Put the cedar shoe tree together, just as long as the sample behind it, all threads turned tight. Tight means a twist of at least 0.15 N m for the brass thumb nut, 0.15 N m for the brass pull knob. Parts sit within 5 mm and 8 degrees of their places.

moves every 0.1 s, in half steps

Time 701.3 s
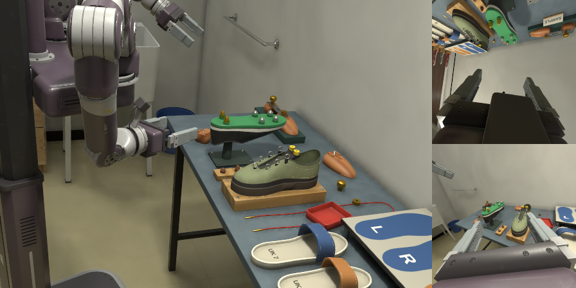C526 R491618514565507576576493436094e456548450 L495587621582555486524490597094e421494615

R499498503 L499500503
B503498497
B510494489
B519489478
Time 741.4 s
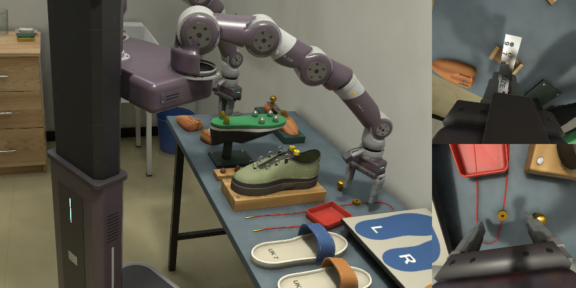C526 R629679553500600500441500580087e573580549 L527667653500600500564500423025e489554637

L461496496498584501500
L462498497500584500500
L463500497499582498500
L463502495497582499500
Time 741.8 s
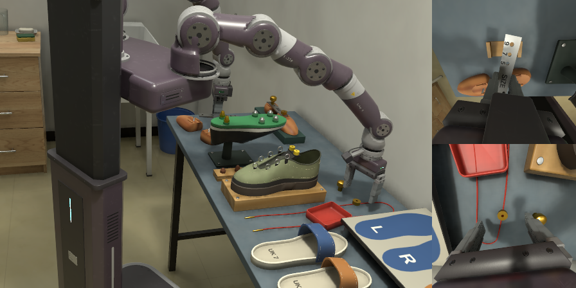C526 R629679553500600500441500580087e573580549 L519667653501600500505500400025e486550637

L461504496498584501500
L463506497500582500500
L466510498500580500500
L468514497500580500500
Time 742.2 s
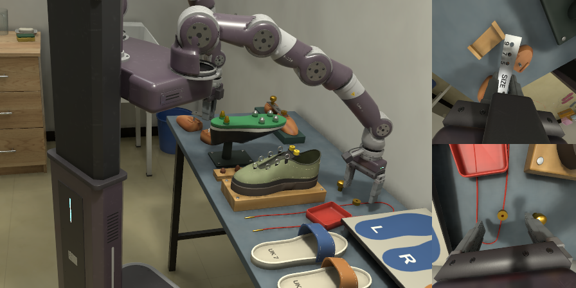C526 R629679553500600500441500580087e573580549 L512669652500600500445500417025e484549638

L474512496500566500500
L481508497498546501500e494510501
L488504499499526498500e494508501
Le498504501
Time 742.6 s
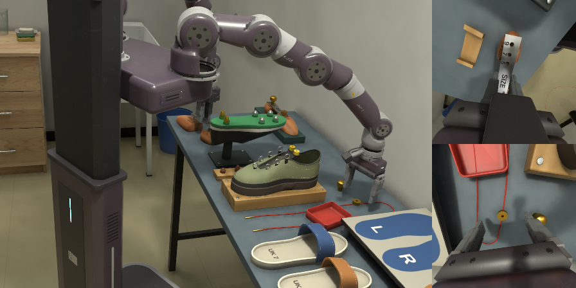C526 R629679553500600500441500580087e573580549 L508671652500600500418500443025e483551638

L498498501500502500500
hold
hold
hold
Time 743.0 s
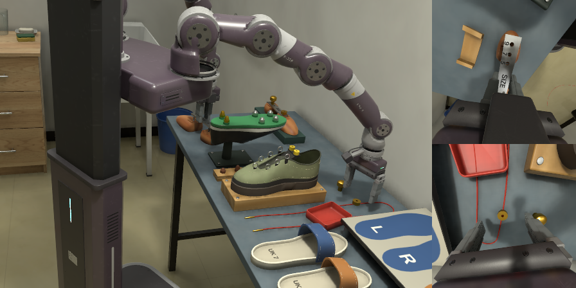C526 R629679553500600500441500580087e573580549 L508671652500600500417500444025e483551639

hold
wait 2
R495504498500500500460 L493502503497500497500
R493512494500500500460 L489506505496500495500
R493520494499500498465 L493508503496500495500
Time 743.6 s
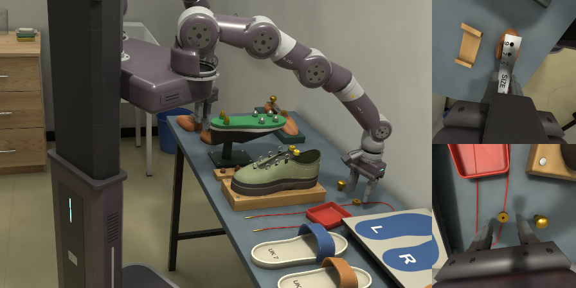C526 R629681552500600500441500580046e573582549 L507672653502600498417500444025e482551640

R493528494 L496506500
R494524496 L497506499497500499500
R495514498 L497506499
R497504499 L496506500
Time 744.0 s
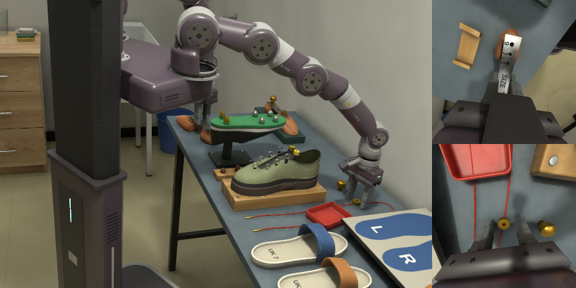C526 R628686552500600500441500580046e572587549 L507674653502600496417500444025e481553641

hold
L496504502503498503500
R496498502 L496506502507500506500
hold
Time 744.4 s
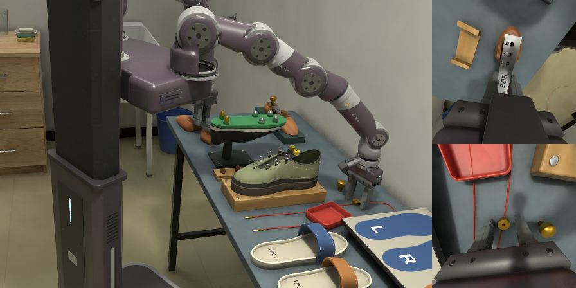C526 R628687552500600500441500580046e571588549 L507675653500600499418500443025e482554641

L497500499503500501500
hold
hold
L497502499
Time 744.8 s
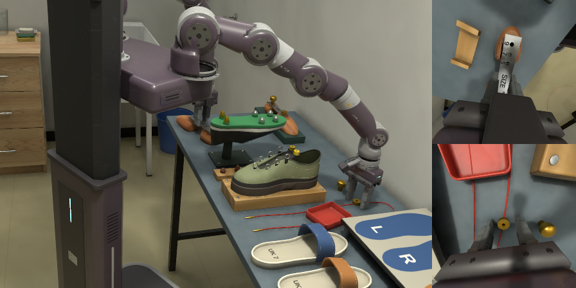C526 R628687552500600500441500580046e571588549 L507675653500600499418500443025e483554640

R497496499 L498508501503500501500
L498508501
L499508498
L497508499
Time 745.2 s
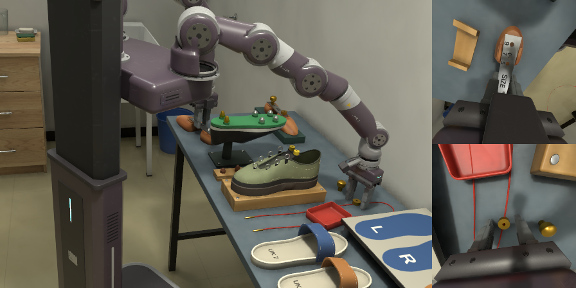C526 R628687552500600500441500580046e571588549 L507677652500600501418500443025e484556640

L498506501
hold
hold
hold
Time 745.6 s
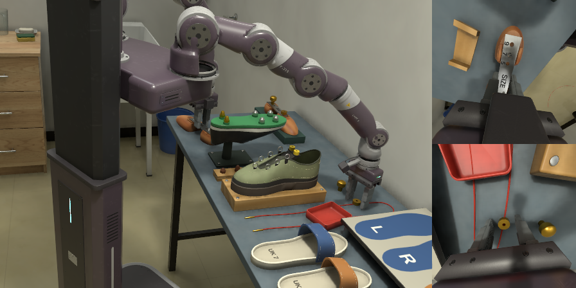C526 R628686552500600500441500580046e571588549 L507677653500600501418500443025e484556640

R498498501500500500460 L497506499498500501540
R496498502500500500460 L497506499498500501540
R496496500500500500460 L498502501499500498540
L496496502499500498529
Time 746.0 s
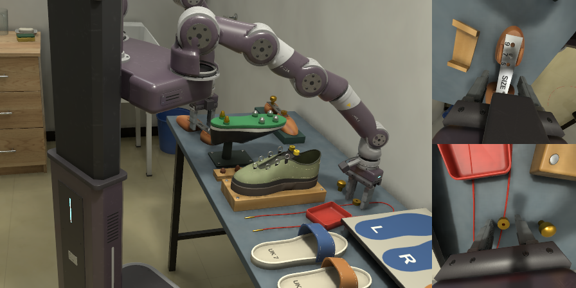C526 R628687552500600500440500580046e571588549 L507678653500600500418500443080e484557640

L496498500500500500500
R497496499500500500465
L497498499
hold
